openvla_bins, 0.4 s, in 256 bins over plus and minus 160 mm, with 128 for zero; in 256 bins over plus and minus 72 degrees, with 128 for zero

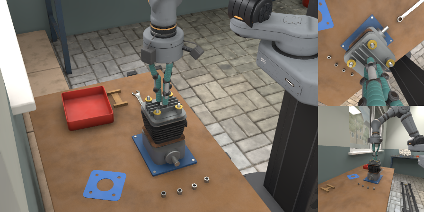R 13 -23 1110, 1 79 61, -38 -56 73, 10. Base. Camera 852, 0 -80 -61

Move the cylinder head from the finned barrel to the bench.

128 122 123 128 128 128 0 128 128 128
